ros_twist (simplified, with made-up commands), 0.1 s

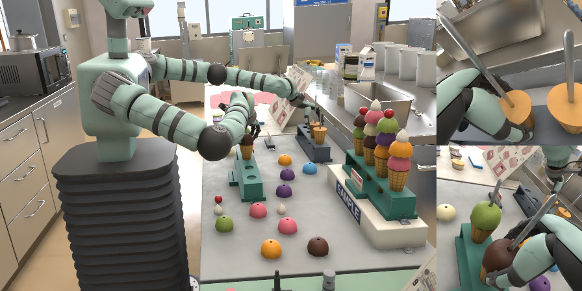R 436 39 944, -23 25 -94, 73 68 0, 50, tips 13 4 104, 18 67 105, 3 67 105. L 734 210 920, 17 -29 -94, -87 -49 0, 55, tips 13 -5 105, 18 -73 105, 4 -72 106. Base. Camera 317 -1215 1398, 1 94 -35, 100 -3 -6

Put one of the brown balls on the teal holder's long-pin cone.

right_twist: {linear: {x: 0.000, y: 0.000, z: 0.000}, angular: {x: 0.00, y: 0.00, z: 0.00}}
right_gripper: {position: 0.063}
right_thumb: {thumb_x: 0.000, thumb_y: -0.052, thumb_z: 0.000}
right_index: {index_x: 0.000, index_y: 0.087, index_z: 0.000}
right_middle: {middle_x: 0.000, middle_y: 0.086, middle_z: 0.000}
left_twist: {linear: {x: 0.000, y: 0.000, z: 0.000}, angular: {x: 0.00, y: 0.00, z: 0.00}}
left_gripper: {position: 0.047}
left_thumb: {thumb_x: 0.000, thumb_y: -0.022, thumb_z: 0.000}
left_index: {index_x: 0.000, index_y: 0.025, index_z: 0.000}
left_middle: {middle_x: 0.000, middle_y: 0.018, middle_z: 0.000}
cmd_vel: {linear: {x: 0.000, y: 0.000}, angular: {z: 0.00}}
